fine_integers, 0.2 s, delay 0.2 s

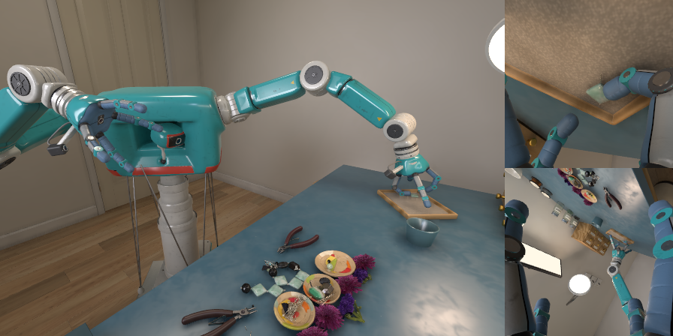R 514 72 231, 25 84 -48, -91 37 17, 126, tips 0 -73 123, 72 0 123, 0 73 123, -72 0 123. L 371 812 17, 16 37 -92, -38 -84 -40, 35, tips 0 25 110, 96 0 108, 0 -23 111, -96 0 109. Camera 990 261 333, -94 8 -33, 8 100 -1
51441,7197,23122,-11384,18848,8717,12610,0,-7281,12310,7239,0,12327,0,7295,12343,-7237,0,12328,37149,81191,1691,-26771,5775,-1068,3525,0,2545,10982,9643,0,10829,0,-2320,11126,-9583,0,10896

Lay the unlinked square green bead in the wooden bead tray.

51495,7290,23101,-11390,18857,8710,12610,0,-7253,12323,7235,0,12329,0,7338,12299,-7235,0,12329,37047,81030,2679,-26732,5753,-1022,4330,0,3309,11532,9689,0,10783,0,-2328,11137,-9608,0,10875
